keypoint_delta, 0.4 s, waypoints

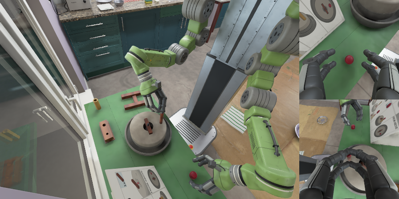R 55 499 362, 42 74 -53, -78 0 -63, 0, tips 20 -3 146, 18 6 146, -18 5 145, -18 -5 145. L 203 613 126, -55 81 20, 34 0 94, 70, tips 18 43 147, 18 -43 147, -18 -43 147, -18 42 147. Base. Camera 672, 1 76 65, 100 -1 0

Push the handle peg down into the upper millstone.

R483478512537502525444502465t499466501i500536501m500536502r500464502 L500500500501501503498501495t500500500i500500500m500500500r500500500 B500500500
